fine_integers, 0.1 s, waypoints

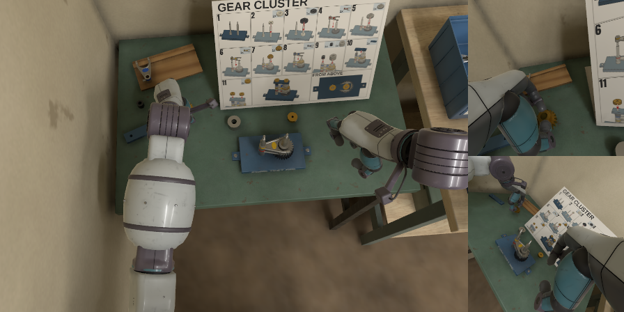R 576 -148 1059, -1 0 -100, 96 29 -1, 20, tips 25 30 134, 26 86 135, 9 54 93. L 857 169 887, 6 -21 -98, -97 -26 -1, 9, tips 24 -37 132, 26 -77 135, 9 -56 79. Camera 369 153 1849, 32 -8 -95, -26 -97 -1
57552,-14830,105919,-18763,-25160,111,2019,2465,2982,13358,2552,8636,13527,850,5447,9295,85727,16866,88736,23837,-18249,2666,862,2435,-3742,13247,2626,-7723,13521,876,-5566,7867

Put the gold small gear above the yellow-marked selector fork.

57550,-14784,105909,-18739,-25155,70,2060,2469,2976,13359,2556,8621,13521,851,5450,9308,81925,12193,94250,22574,-19670,2581,0,2528,-4963,12734,2839,-6385,12863,878,-5391,7999
